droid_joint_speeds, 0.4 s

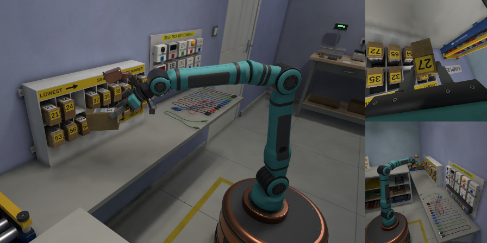R joints -25 6 91 -9 32 12, 821 338 265, 74 26 -62, -32 95 0, 48. Base. Camera 386 1201 728, 15 -88 -46, -97 -21 9

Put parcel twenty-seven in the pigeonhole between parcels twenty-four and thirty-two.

[-0.16, 0.12, -0.16, -1.02, 0.35, 1.32, 0.59, 0.000, 0.000, 0.000]
